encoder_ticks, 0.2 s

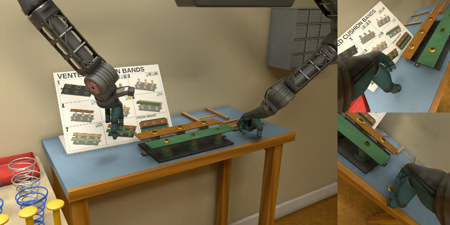R joints -4 55 -86 108 -52 -50 104, 137 -192 7, 4 1 -100, 95 30 4, 19, tips 17 23 106, 17 71 107, 6 44 75, -10 41 66. L joints -12 88 -81 125 -64 -42 121, 112 332 110, -1 -1 -100, -94 34 0, 51, tips 15 -14 125, 24 -80 125, 7 -80 125, -10 -40 66. Torso joints 634. Base. Camera -888 511 500, 89 -32 -31, -34 -94 0
2001,2679,1070,3271,1455,1477,3234,19,17,23,106,17,71,107,6,44,75,-10,41,66,1912,3044,1123,3467,1316,1568,3429,51,15,-14,125,24,-80,125,7,-80,125,-10,-40,66,634,0,0,2048

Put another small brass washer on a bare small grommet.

2000,2661,1073,3245,1448,1484,3243,19,17,23,106,17,71,108,6,44,75,-10,41,66,1912,3044,1123,3467,1316,1569,3429,51,15,-13,125,24,-80,125,7,-80,125,-10,-40,65,634,0,0,2048
